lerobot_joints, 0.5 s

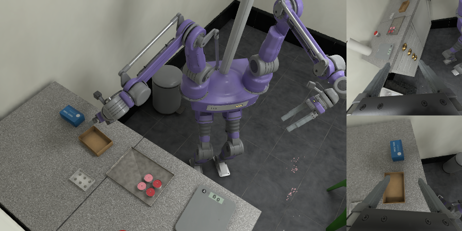R joints 51 19 104 -30 85 -79, 194 -671 126, -46 -37 -81, -53 84 -9, 80. L joints 11 -3 93 51 88 47, 402 72 231, 9 -76 -65, -86 27 -43, 80. Torso joints 276. Camera 1020 -533 1172, -60 14 -79, 17 98 4
{"right_j1.pos": 51.3, "right_j2.pos": 19.2, "right_j3.pos": 103.5, "right_j4.pos": -29.7, "right_j5.pos": 85.4, "right_j6.pos": -79.0, "right_grip.pos": 100, "left_j1.pos": 10.9, "left_j2.pos": -2.6, "left_j3.pos": 92.7, "left_j4.pos": 51.0, "left_j5.pos": 88.0, "left_j6.pos": 46.8, "left_grip.pos": 100, "t1.pos": 276.1}

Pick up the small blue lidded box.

{"right_j1.pos": 56.3, "right_j2.pos": 26.6, "right_j3.pos": 115.9, "right_j4.pos": -41.9, "right_j5.pos": 78.9, "right_j6.pos": -92.8, "right_grip.pos": 100, "left_j1.pos": 10.9, "left_j2.pos": -2.6, "left_j3.pos": 92.7, "left_j4.pos": 51.0, "left_j5.pos": 88.0, "left_j6.pos": 46.8, "left_grip.pos": 100, "t1.pos": 276.1}
